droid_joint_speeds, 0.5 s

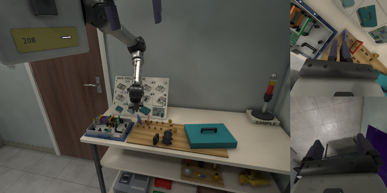R joints 100 14 -81 104 -81 91 -23, 437 51 651, 5 14 -99, 91 40 11, 94. L joints -19 64 -50 112 33 -75 16, 74 419 133, -35 26 -90, 60 80 0, 11. Torso joints 692. Base. Camera 702 -264 640, -56 72 -41, 80 60 -4

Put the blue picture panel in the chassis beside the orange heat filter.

[0.00, 0.00, 0.00, 0.00, 0.00, 0.00, 0.00, 0.00, 0.06, -0.06, 0.05, -0.29, 0.16, 0.14, -0.09, 0.88, 0.000, 0.000, 0.000, 0.000]
